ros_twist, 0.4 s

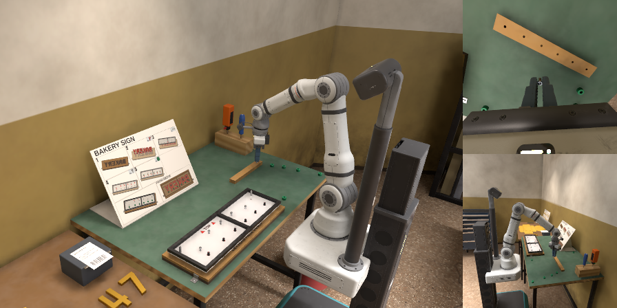R 478 -92 915, 1 -1 -100, 54 -84 1, 8. Base. Camera -340 1349 1762, 49 -74 -45, -82 -58 6

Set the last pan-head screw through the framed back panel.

twist: {linear: {x: -0.122, y: 0.241, z: 0.016}, angular: {x: 0.00, y: 0.00, z: 0.31}}
gripper: {position: 0.000}
cmd_vel: {linear: {x: 0.000, y: 0.000}, angular: {z: 0.000}}
